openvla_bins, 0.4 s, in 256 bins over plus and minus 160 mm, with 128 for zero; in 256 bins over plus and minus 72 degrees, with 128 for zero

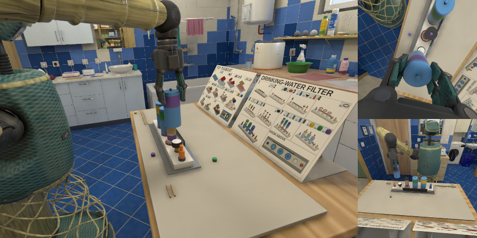R -25 -73 640, 6 93 36, 93 -18 32, 54. Base. Camera 431, -5 -93 -37

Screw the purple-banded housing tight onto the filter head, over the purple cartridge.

109 90 180 125 74 107 101 128 128 128
